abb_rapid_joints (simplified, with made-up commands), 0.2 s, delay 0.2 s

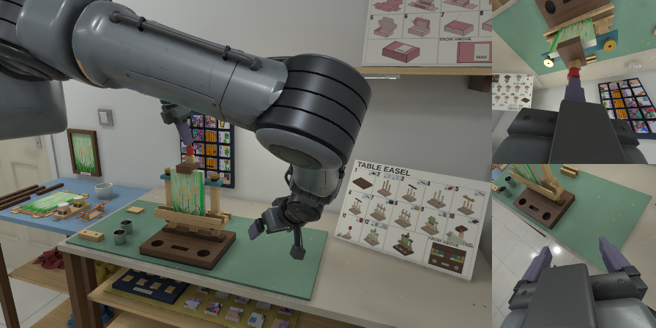R joints 60 65 -95 96 -22 16 50, 487 -238 204, 28 68 -68, 93 -38 0, 94. L joints 106 32 -110 114 -70 -11 -14, 499 127 376, 34 -2 -94, 8 100 1, 0. Torso joints 605. Base. Camera -92 -727 605, 68 68 -29, 71 -71 0
T_ROB_R: MoveAbsJ [59.8,64.5,-95.3,96.3,-22.4,15.7,49.9], v10, fine, tool0;
T_ROB_R: g_MoveTo 93.7;
T_ROB_L: MoveAbsJ [105.9,31.5,-109.6,114.1,-70.3,-11.5,-13.6], v10, fine, tool0;
T_ROB_L: g_MoveTo 0.0;
Set_torso [604.7];
Set_base [0.0,0.0,0.0];

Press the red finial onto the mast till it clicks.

T_ROB_R: MoveAbsJ [59.8,64.7,-95.3,96.5,-22.4,15.7,49.9], v10, fine, tool0;
T_ROB_L: MoveAbsJ [104.1,31.3,-110.5,113.7,-69.1,-13.4,-14.0], v40, fine, tool0;
T_ROB_L: g_MoveTo 0.2;
Set_base [0.1,0.1,0.0];
